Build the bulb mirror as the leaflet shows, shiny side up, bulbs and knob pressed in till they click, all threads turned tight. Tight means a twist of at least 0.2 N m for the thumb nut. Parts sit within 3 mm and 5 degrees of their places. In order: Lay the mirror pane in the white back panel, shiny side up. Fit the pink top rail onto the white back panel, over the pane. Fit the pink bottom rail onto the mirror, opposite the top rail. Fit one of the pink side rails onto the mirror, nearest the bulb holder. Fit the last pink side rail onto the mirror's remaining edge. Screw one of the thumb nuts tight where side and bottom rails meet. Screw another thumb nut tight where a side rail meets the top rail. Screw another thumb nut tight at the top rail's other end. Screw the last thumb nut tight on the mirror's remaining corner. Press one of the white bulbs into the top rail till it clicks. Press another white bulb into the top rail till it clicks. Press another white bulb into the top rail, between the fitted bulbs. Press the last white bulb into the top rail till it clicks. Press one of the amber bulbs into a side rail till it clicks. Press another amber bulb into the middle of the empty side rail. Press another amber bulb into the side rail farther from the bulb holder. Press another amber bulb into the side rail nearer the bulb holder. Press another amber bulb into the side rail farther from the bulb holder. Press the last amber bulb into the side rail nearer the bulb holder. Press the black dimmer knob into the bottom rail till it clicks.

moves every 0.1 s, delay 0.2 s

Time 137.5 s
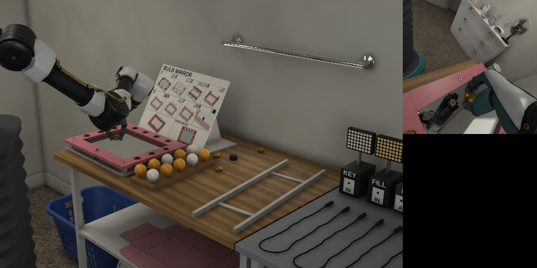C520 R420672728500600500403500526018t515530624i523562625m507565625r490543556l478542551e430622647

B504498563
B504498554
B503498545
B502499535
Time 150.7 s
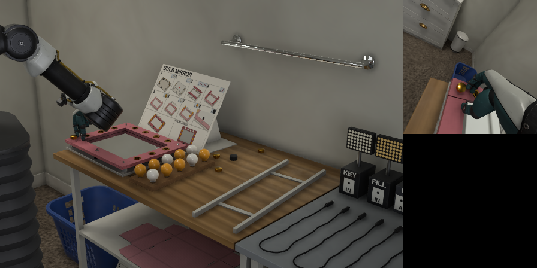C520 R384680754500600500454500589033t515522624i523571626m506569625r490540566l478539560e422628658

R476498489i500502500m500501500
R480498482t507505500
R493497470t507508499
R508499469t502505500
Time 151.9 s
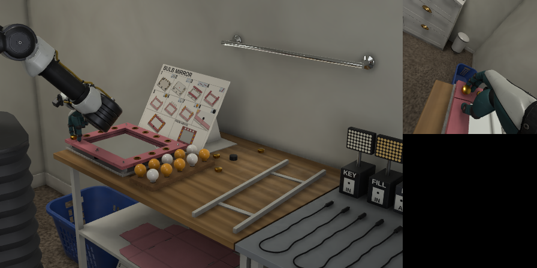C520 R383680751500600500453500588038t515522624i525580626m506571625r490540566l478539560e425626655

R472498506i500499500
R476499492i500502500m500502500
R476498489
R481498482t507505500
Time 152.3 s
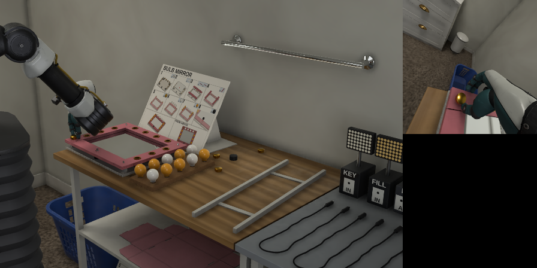C520 R378680756501600499454501589036t510519624i523570625m506571625r490540566l478539560e414633659

R493498470t506508499
R508499470
R516499488t500501500
R520499505t499499500
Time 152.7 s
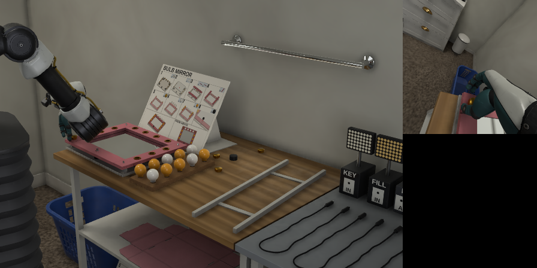C520 R372680749500600500454500589035t516522624i523572625m506571625r490540566l478539560e414635654

R523500512
R526499512t499499500m498491498
R526498509i500498500m499488497
R515498512i498492499m500491498
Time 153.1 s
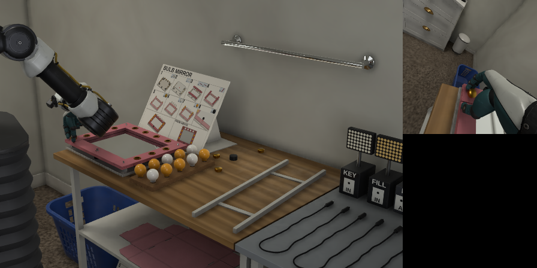C520 R378680748500600500453500588039t516523624i524573625m507581627r490540566l478539560e422629653

R494498522i498489499m500499500
R476498522m500502501
R472498507i500499500
R476499493i501502500
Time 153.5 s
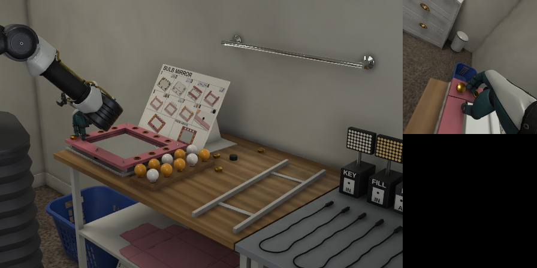C520 R384680754500600500454500589033t515522624i523571625m506568624r490540566l478539560e422628658

R476498489m500501500
R481498482t507506500
R493497469t507509500
R508499470t502505500
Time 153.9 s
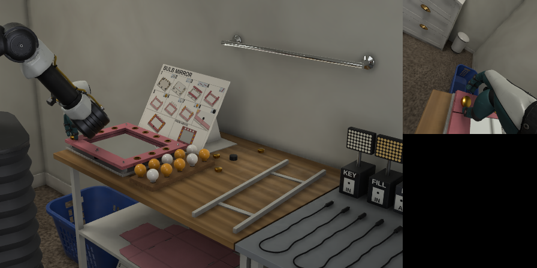C520 R375681754501600499454501589041t510515624i524571625m506571625r490540566l478539560e413634658

R516499487t500501500
R520499505t499499500
R523500512
R526501512t499499500m498491498
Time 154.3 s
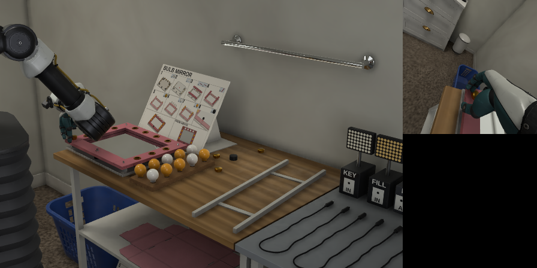C520 R374680745500600500454500589034t516524624i524572625m507574626r490540566l478539560e420632652

R526500508i499499500m498488498
R519500508i498492500m499491498
R504499512i498489499m500499500
R486497509i499493500m500502501
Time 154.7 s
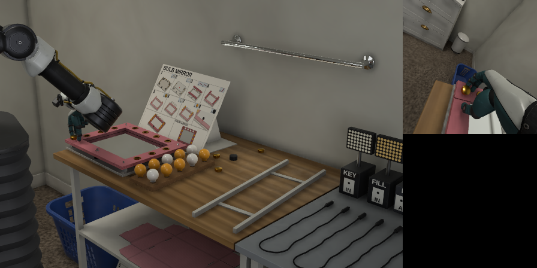C520 R383680751500600500453500588038t515523624i526580626m506571625r490540566l478539560e426626655

R475498499i500499500
R477498493i500502500
hold
R497498498
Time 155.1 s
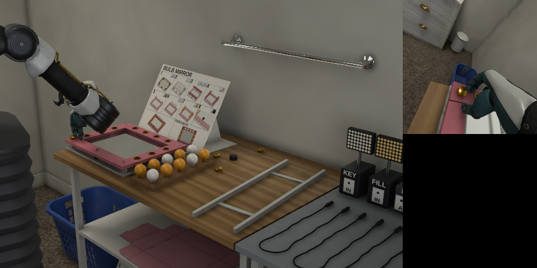C520 R379680752500600500454500589033t515522624i523570625m506571626r490540566l478539560e419631656

R500499499
hold
hold
hold
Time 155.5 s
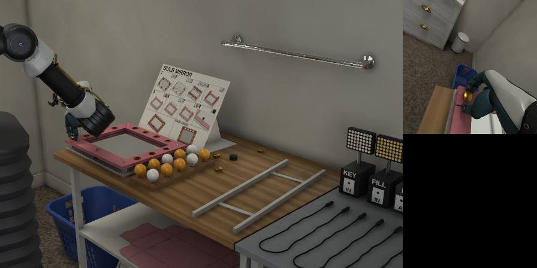C520 R378680752500600500454500589034t515522624i524572625m506571626r490540566l478539560e418631656

hold
hold
R498499500
hold
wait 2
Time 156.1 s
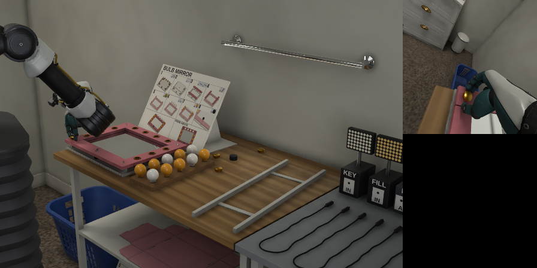C520 R377680752500600500454500589034t515522624i524572625m506571626r490540566l478539560e418631656

R499500500t500505500i500496500m500494500
R498500500
R498500500i500496500
Rt500504500i500496500m500494499
Rt500499500i500496500m500494500
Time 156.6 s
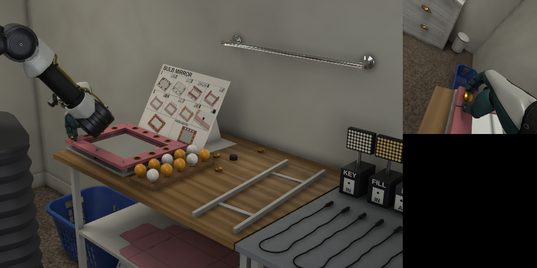C520 R377681752500600500454500589027t515526624i524569625m506567626r490540566l478539560e417632656

Ri500496500m500497500
R499499500500501500500i500496501m500500499
Ri500496500
R500499499500503500500i500495500
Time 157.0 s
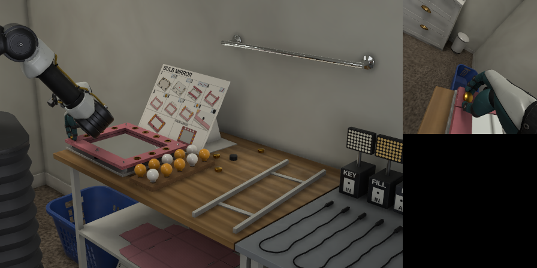C520 R377681752500600500454500589023t515525624i524564625m506563626r490540566l478539560e417632656

R500499499500506500500i500493499
R499499499500514500500t500506499i500496499m500498500
R499499499500521499500t501518496i498492497m500493498r500500498l501500498
R499499499500516499500t503528491i497487495m500488495r500500497
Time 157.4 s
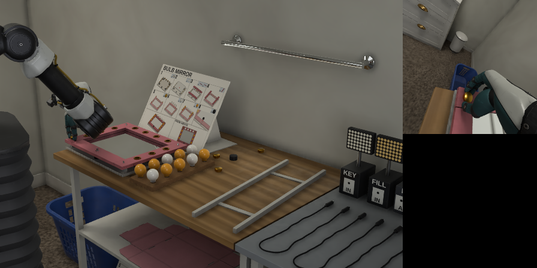C520 R377681752500600500458500591023t515525624i524561626m506564625r490540566l478539560e416633656

Rt504529489i497486494m500487494l501500497
R500498499500501500500t505529489i497484494m499485493r500500497
Rr500500497l501500497
hold
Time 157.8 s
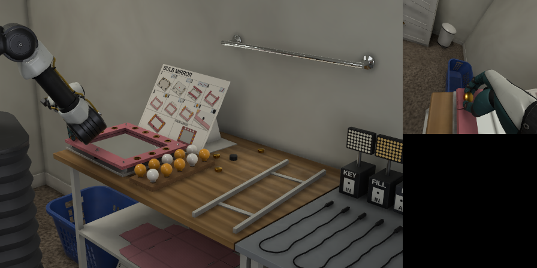C520 R377681752500600500476500597017t514529624i524559625m507563625r490540563l479539557e412636654

Rr500500497l500500498
Rl500500498
hold
Rr500501498l500501498
R500498500500510499500
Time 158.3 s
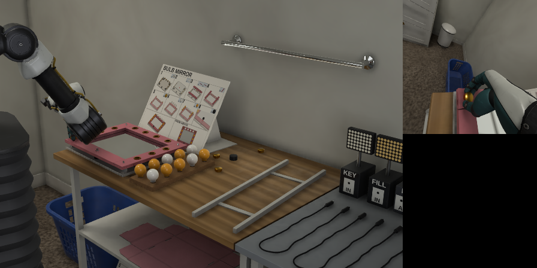C520 R377681752500600500476500597017t514529624i524559625m506563625r490540559l479539554e412636654

R500498500500526499500
R500498500500530499500r499501499l500501499
R500498499500519500500
hold
